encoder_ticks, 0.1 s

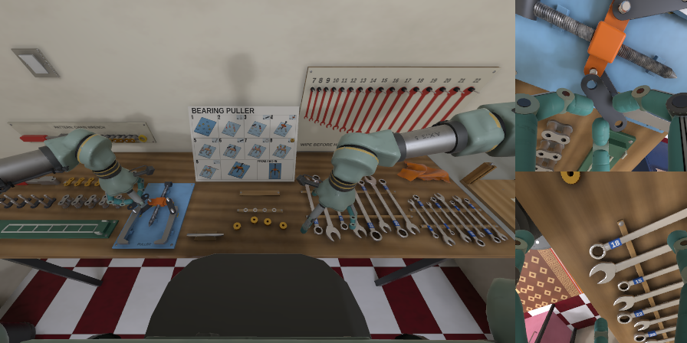R joints 112 44 -121 132 -112 81 -64, 382 -197 101, 0 0 -100, 57 -82 0, 142, tips 0 -82 146, 70 41 147, -71 41 147. L joints 94 69 -105 103 -119 93 -118, 456 420 60, 0 -1 -100, -57 -82 1, 21, tips 0 21 133, 15 -9 132, -15 -9 132. Torso joints 330. Base. Head 0 46. Camera 120 2 566, 69 0 -73, 0 -100 0
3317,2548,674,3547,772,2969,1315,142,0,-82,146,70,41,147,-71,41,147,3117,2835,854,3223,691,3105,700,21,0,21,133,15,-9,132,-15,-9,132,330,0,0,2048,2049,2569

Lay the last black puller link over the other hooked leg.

3317,2548,674,3548,771,2969,1316,142,0,-82,146,71,40,147,-71,41,147,3112,2836,853,3222,691,3099,698,6,0,19,131,13,-7,131,-13,-8,131,330,0,0,2048,2049,2569
